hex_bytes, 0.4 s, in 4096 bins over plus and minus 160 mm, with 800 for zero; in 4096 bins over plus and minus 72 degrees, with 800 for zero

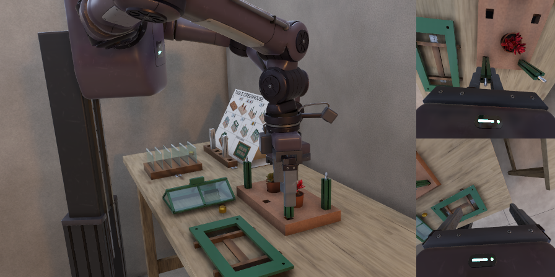R 131 310 721, 0 100 0, 0 0 -100, 110. L 192 423 986, 0 100 0, 93 0 36, 20. Base. Camera 1391, -2 27 96, 100 7 0

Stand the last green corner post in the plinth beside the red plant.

800800800800800800000800801882800800800FFF800800800
